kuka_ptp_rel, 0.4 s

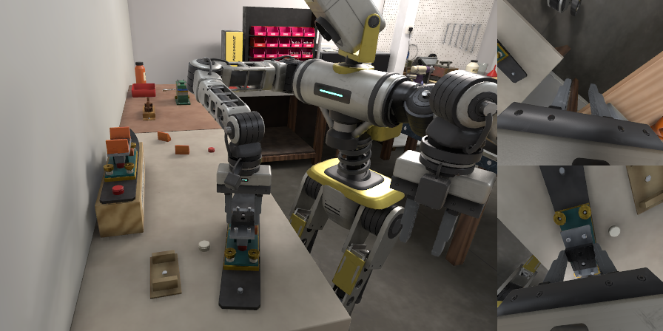R joints 94 5 -100 86 95 -81 28, 413 50 93, 0 0 -100, 79 -61 0, 49. L joints 47 80 -23 116 95 -115 -135, 334 388 216, -1 0 -100, -21 98 0, 34. Torso joints 425. Base. Camera 786 555 514, -55 -72 -42, -81 59 3

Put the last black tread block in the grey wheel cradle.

R: PTP_REL {A1 -0.89, A2 -0.21, A3 -0.49, A4 -0.26, A5 -0.80, A6 0.61, A7 0.06}
R: GRIP(39.2)
